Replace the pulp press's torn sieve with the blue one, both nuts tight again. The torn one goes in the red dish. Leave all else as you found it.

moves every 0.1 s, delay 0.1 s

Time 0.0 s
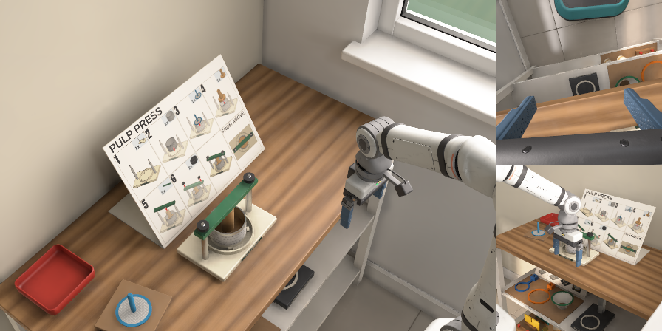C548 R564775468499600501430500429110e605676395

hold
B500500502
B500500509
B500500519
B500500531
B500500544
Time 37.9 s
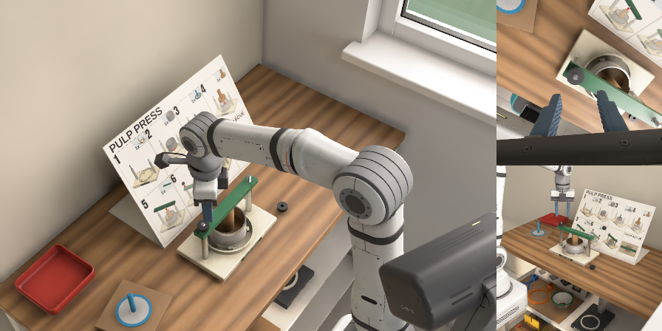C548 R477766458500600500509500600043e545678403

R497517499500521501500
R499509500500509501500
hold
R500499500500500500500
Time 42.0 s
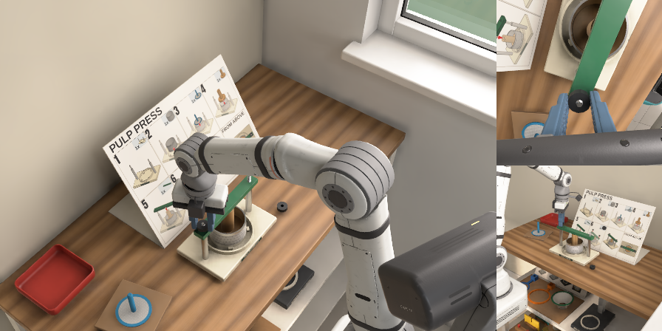C548 R474779458500600500600500492026e540679406

R500496500500445500500
R500496500500466500500
R500496500500488500500
hold
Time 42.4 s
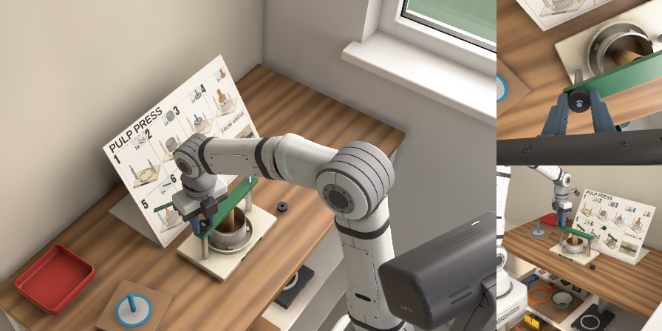C548 R474779458500600500579500561026e540679406

hold
R500496500500500500510
R500496500500500500509
hold
R501498500
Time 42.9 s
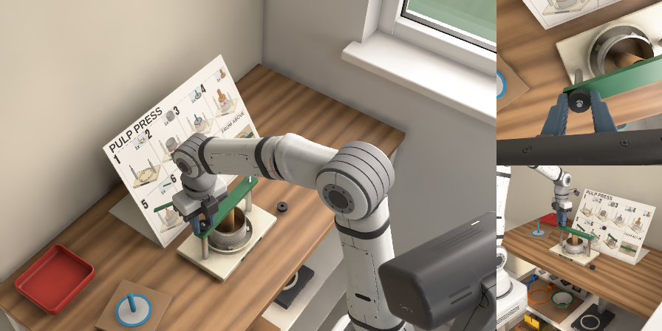C548 R474778458500600501578500563031e540679406

R501501500499504500500
R501502500500525500500
R501502500500547500500
R500502500500557500500
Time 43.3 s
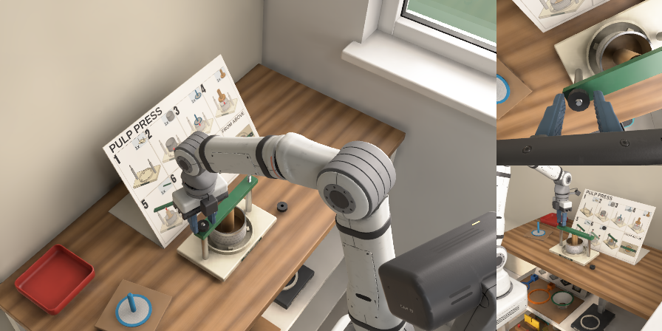C548 R474778458500600500587500550035e540679406

R500502500500559500500
R500501500501559499500
R500501500501559499500
R500501500500560500500
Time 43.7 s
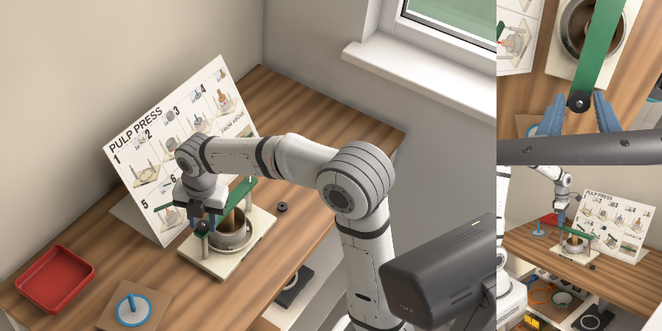C548 R474778458500600500594500465035e540679407

R500500500500560500500
R500500500501559500500
R500500499501559500500
R500499499500559500500
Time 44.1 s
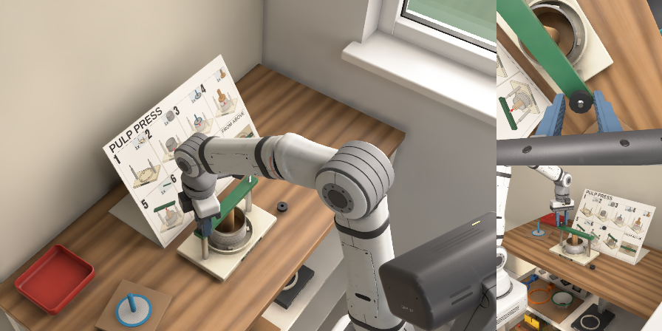C548 R474779458500600500531500405035e540679407

R500499500500559500500
R500500500500559500500
R500500500500559500500
R500500500500559500500
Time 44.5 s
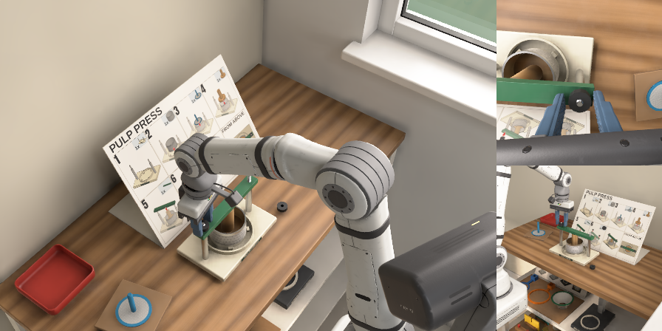C548 R474779458500600500445500416035e540679407

R500500500501560500500
R500500500501560500500
R500499500500559500500
R500500500500559500500
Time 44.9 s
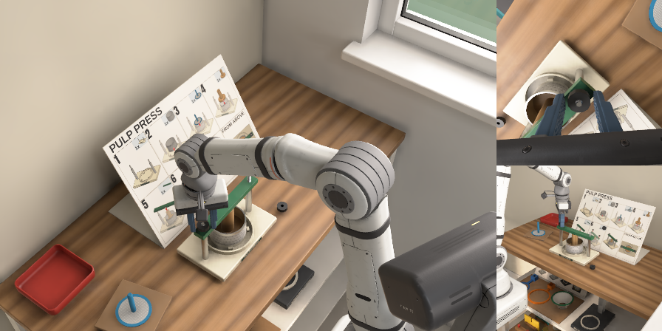C548 R474779458500600500400500491035e540679406

R500500500500559500500
R500500500500559500500
R500499500500559500500
R500500500501559500500
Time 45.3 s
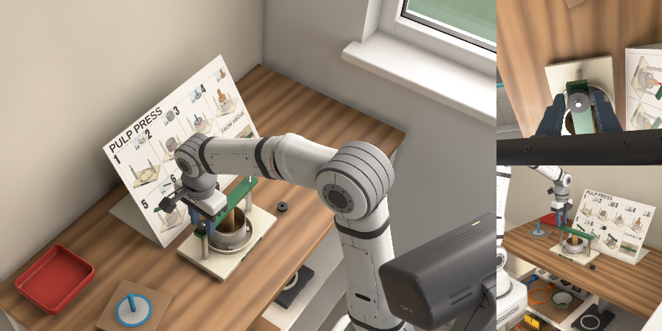C548 R474779458500600500431500572035e540679407

R500500500501559500500
R500500500500559500500
R500499500500555500483
R500499500500535500500
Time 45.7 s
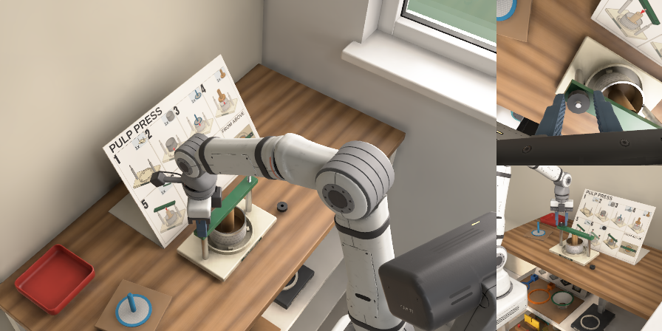C548 R474779458500600500513500599035e540679407

hold
R501500501501502500500
R501500501501496500500
R501499501500475500500
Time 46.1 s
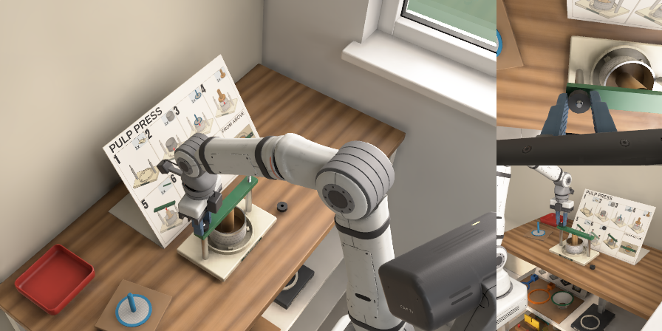C548 R474779458499600500543500590027e540679407

R501498501500452500500
R501497501500442500500
R501496501500440500500
R501495501500439500500
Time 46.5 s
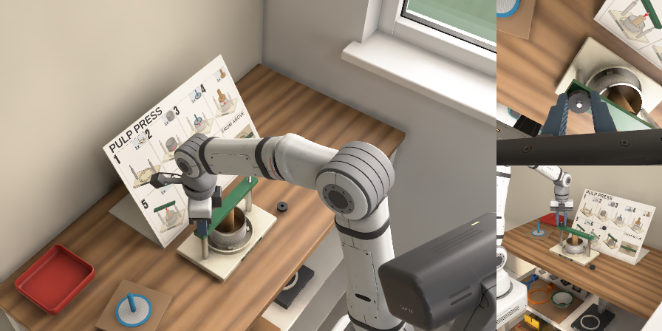C548 R474779458500600500486500599027e540679406

R501494501500439500500
R501494501499440500500
R500494501499440500500
R500494501500439500500
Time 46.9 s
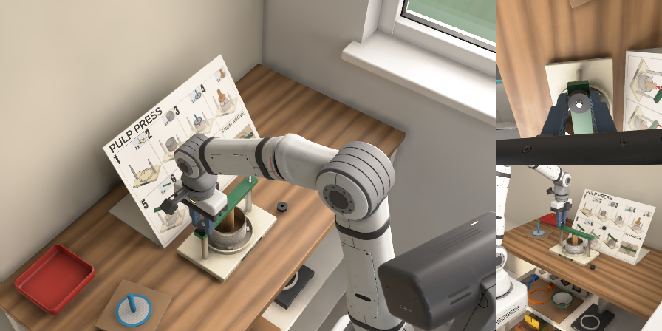C548 R474779458500600500420500560027e540679406

R500494502500439500500
R500494502500440500500
R500494502500440501500
R500495502500439501500
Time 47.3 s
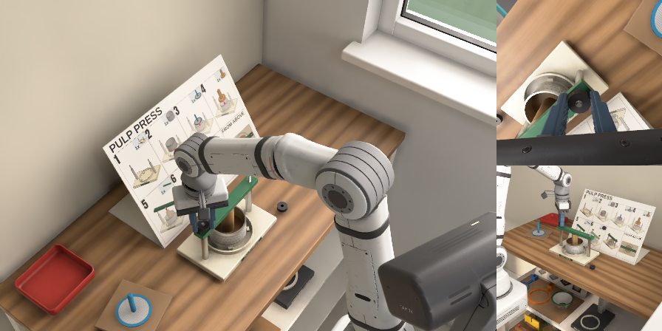C548 R474779458500600499406500465027e540679407

R500495501500440501500
R500495501500440501500
R499495501500439501500
R499495501500439501500
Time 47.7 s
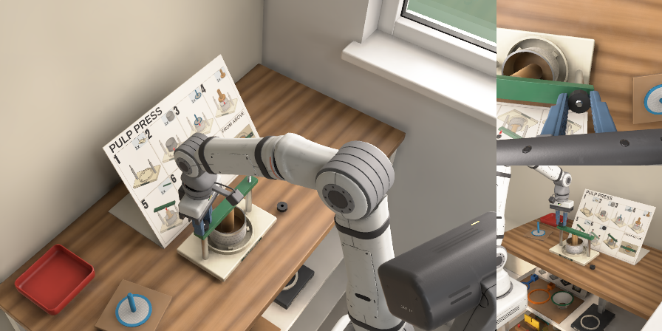C548 R474779458500600500469500405027e540679406

R499495501499440501500
R499495501499441500500
R499495501500440500500
R500495501500440501500
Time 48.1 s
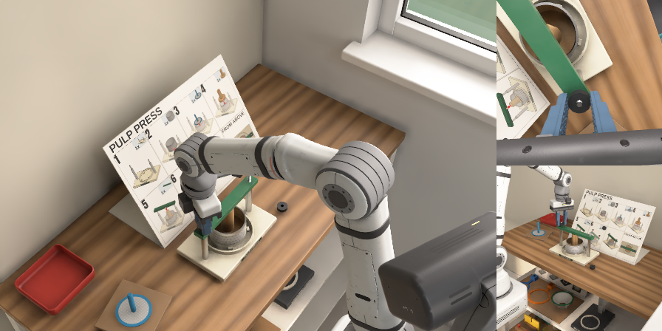C548 R474778458501600500555500417027e540679407

R500495501499440501500
R500495500499440500500
R500495500500440500500
R500495500500441501500
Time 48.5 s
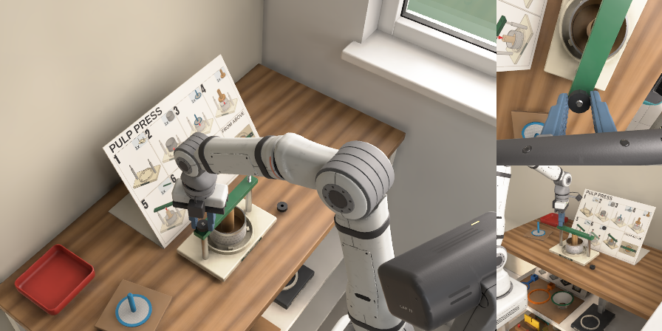C548 R474778458500600500600500492026e540679407

R500495500500445501500
R500495500500465500500
hold
hold
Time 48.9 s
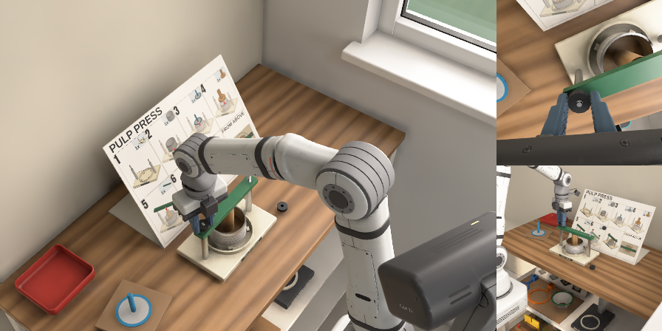C548 R474778458500600500579500562026e540679406

R500496501500500500500
hold
hold
R500496500500500500510
R500496500500500500508
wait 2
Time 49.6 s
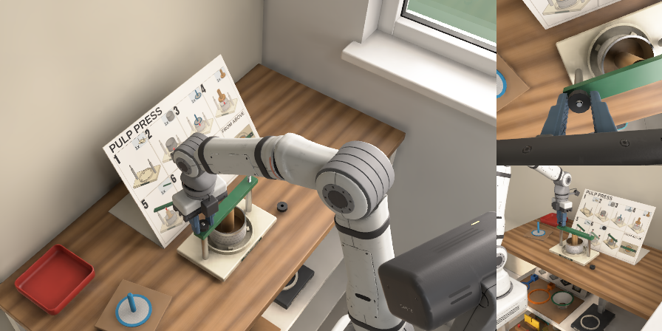C548 R474778458500600500578500563026e540679406

R501500500500504500500
R501501500500525500500
R501502500500547500500
R500502500500557500500
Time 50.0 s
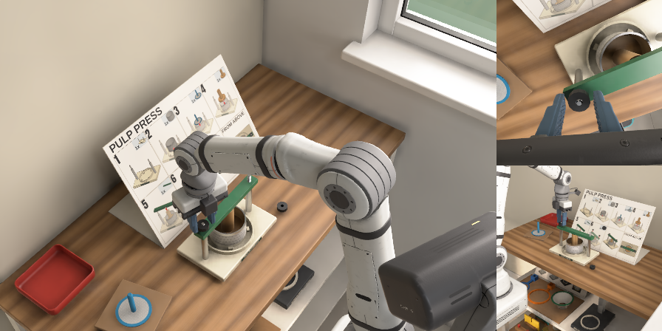C548 R474777458500600500587500550034e540679406

R500502500500559500500
R500502499500560500500
R500502500500560500500
R500501500501559499500
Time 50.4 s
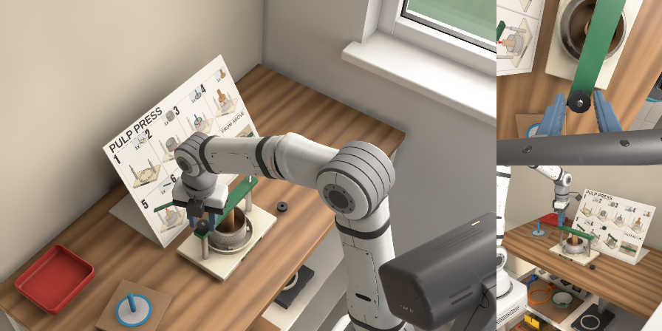C548 R474778458500600500594500465034e540679406

R500500500501559499500
R500499500500559500500
R500499500500559500500
R500500500500559500500
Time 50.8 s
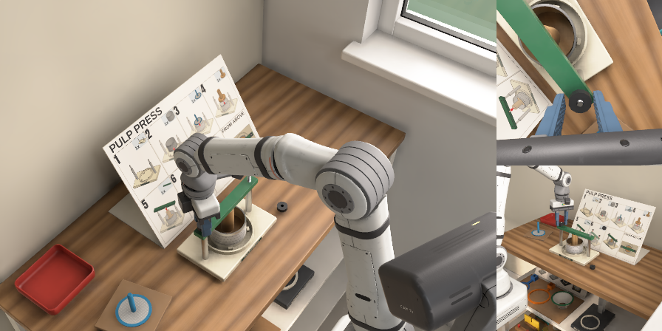C548 R474779458500600500541500409034e540679407

R500500499501559500500
R501500500501559500500
R500499500500559500500
R500500500500560500500
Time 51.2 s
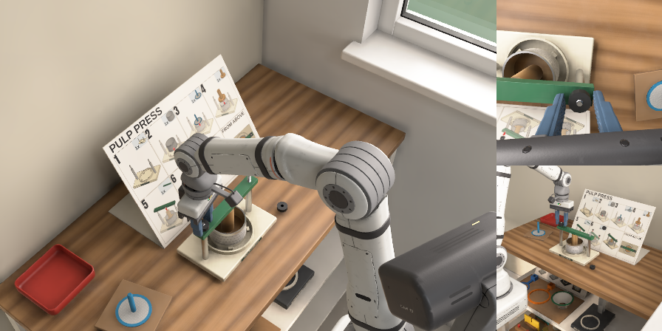C548 R474779458500600500455500411034e540679406

R500500500500560500500
R500499500500559500500
R500499500500559500500
R500500500501559500500
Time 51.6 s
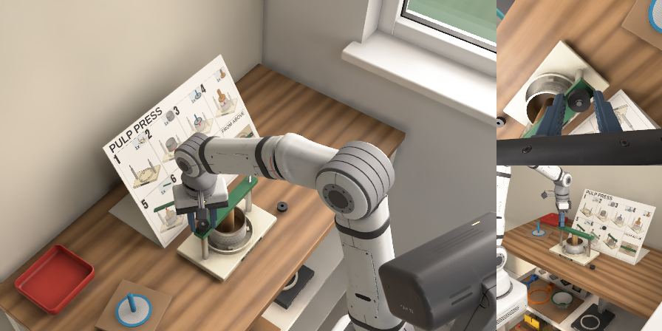C548 R474778458500600500400500491034e540679407

R500500500501559500500
R500500500500559500500
R500500500500559500500
R500500500500559500500
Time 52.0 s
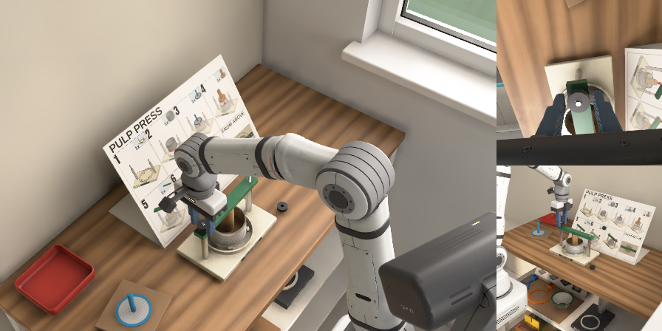C548 R474779458500600500430500572034e540679407

R500499500501560500500
R500499500501560500500
R500500500500555500483
R500500500500534500500
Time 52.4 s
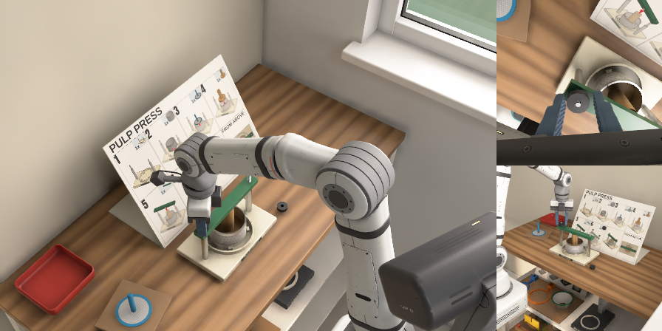C548 R474778458500600500513500599034e540679406

R500500500500512500500
hold
hold
hold
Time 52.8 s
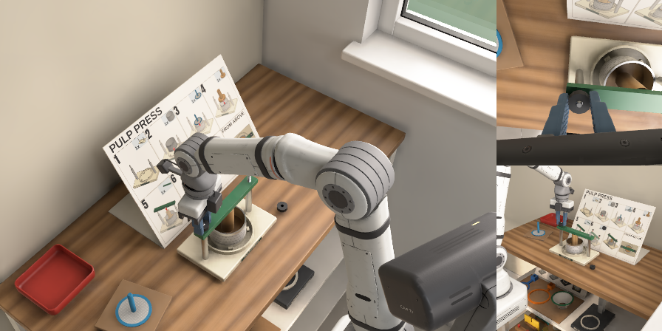C548 R474779458500600500543500590025e540679407

R501499501500496500492
R501499501500475500500
R501498501500452500500
R501497501500442500500
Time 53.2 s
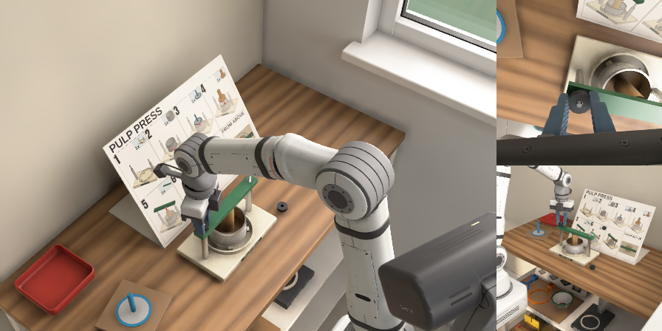C548 R474779458500600500519500598025e540679407

R501496501500440500500
R501495501500440500500
R501494501499440500500
R501494501499439500500
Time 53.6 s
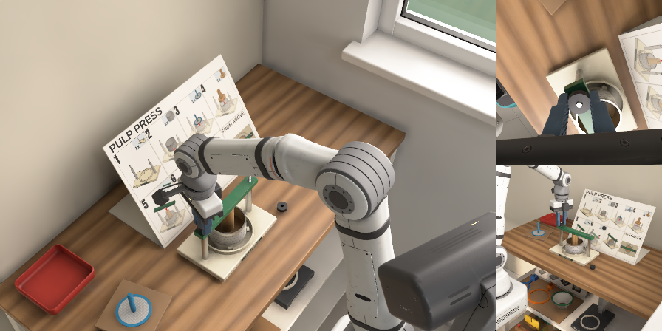C548 R474779458500600500436500577025e540679406

R501494502499439500500
R500494502500440500500
R500494502500440500500
R500494502500440500500
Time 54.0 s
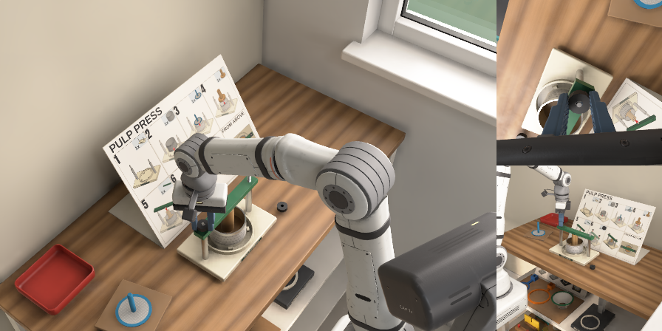C548 R474778458500600500400500497025e540679406

R500494502499439500500
R500494502499439500500
R499494502500440501500
R499494502500440501500
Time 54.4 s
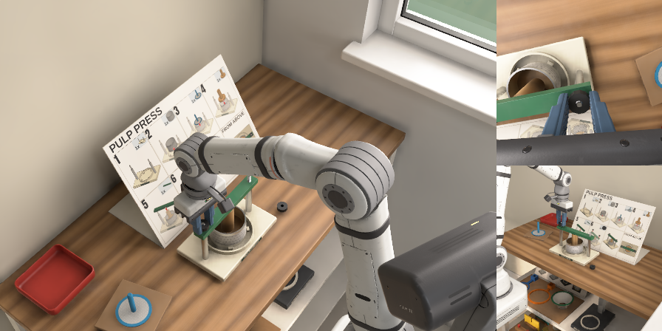C548 R474778458501600500440500420025e540679406

R499494501500440501500
R499494501499440501500
R499494501499439501500
R499495501499439501500
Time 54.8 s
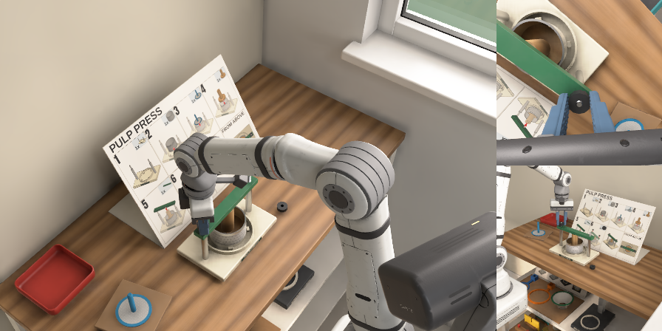C548 R474778458501600500525500403025e540679406

R499495501499440501500
R499495500499440501500
R499495500499439500500
R500495500499440500500
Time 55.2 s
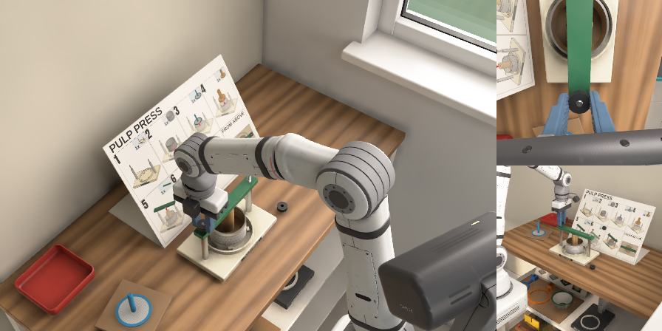C548 R474778458500600500591500459025e540679406

R500495500499441500500
R500495500499440500500
R500495500499444500500
R500495500499466500500
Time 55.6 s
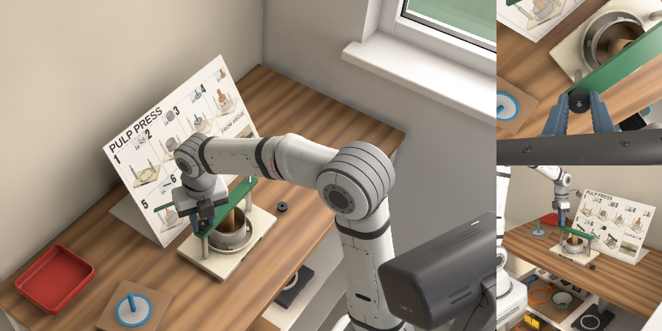C548 R474778458500600501589500546025e540679406

R500495500499488500500
hold
hold
R501495500500500500510
hold
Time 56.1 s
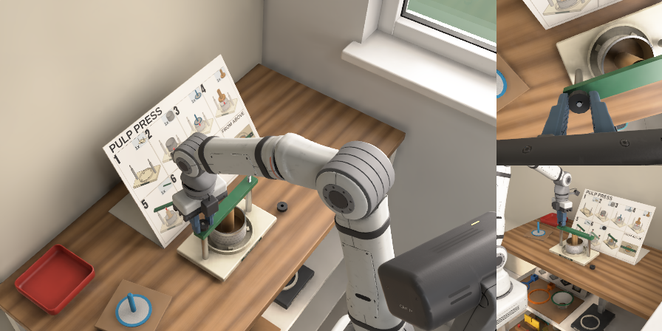C548 R474778458500600500578500563025e540679406

hold
hold
R500501500499505500500
R500502500500525500500
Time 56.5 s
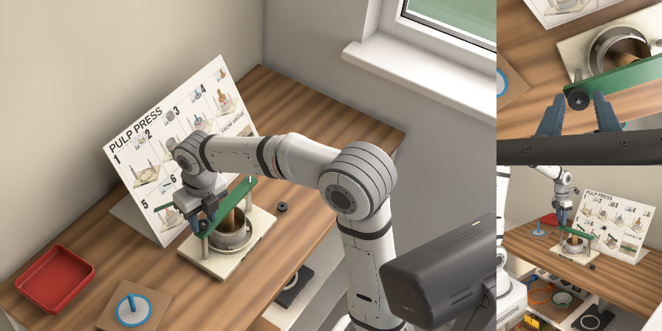C548 R474777458500600500578500562035e541679406

R500502500500547500500
R500502499500557500500
R500502500500559499500
R500501500500559499500
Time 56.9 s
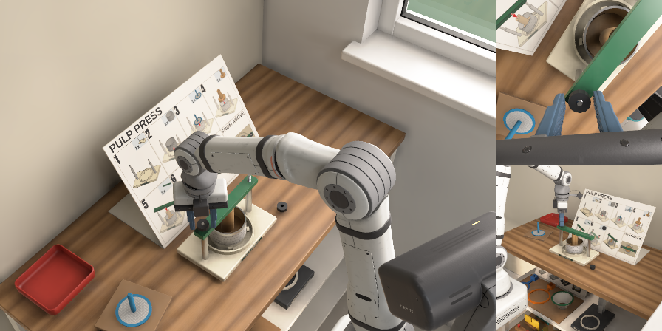C548 R474778458500600500600500509035e540679406

R500501500501560500500
R501501500501560500500
R501500499500559500500
R500500500500559500500
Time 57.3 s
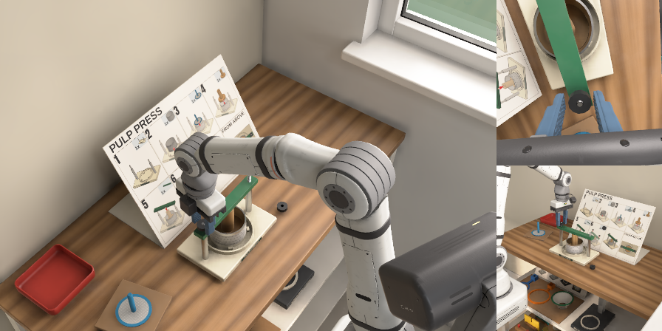C548 R474778458500600500560500420035e540679406

R500500500500559500500
R500500500500559499500
R500499500500559499500
R500499500501559500500
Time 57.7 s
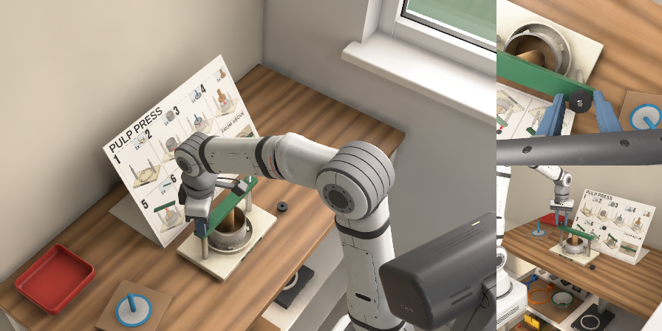C548 R474778458500600500487500401035e540679407

R500499500501559500500
R500500500500560500500
R500500500500560500500
R500500500501559500500
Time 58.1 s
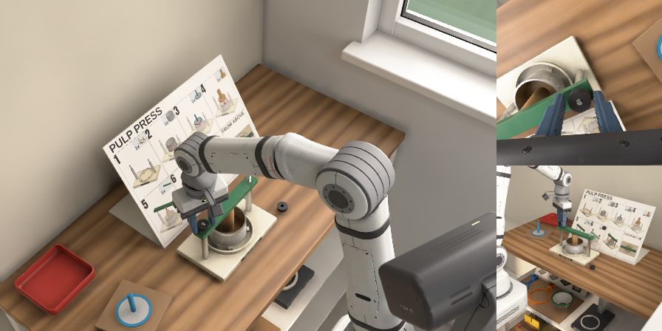C548 R474778458500600500409500459035e540679407

R500500500501559500500
R500500500500559500500
R500500500500559500500
R500499500500559500500
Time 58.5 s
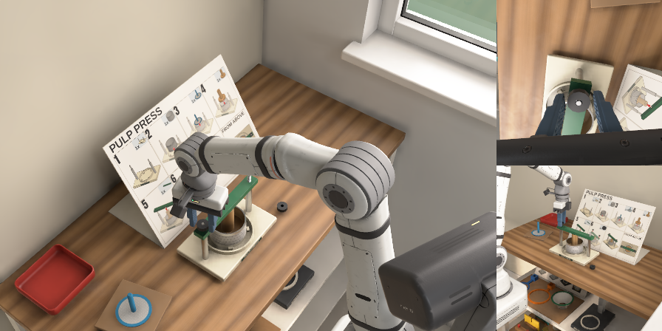C548 R474778458500600500411500545035e540679407

R500499500501559500500
R500500500501559500500
R500500499500559500500
R500500500500560500500
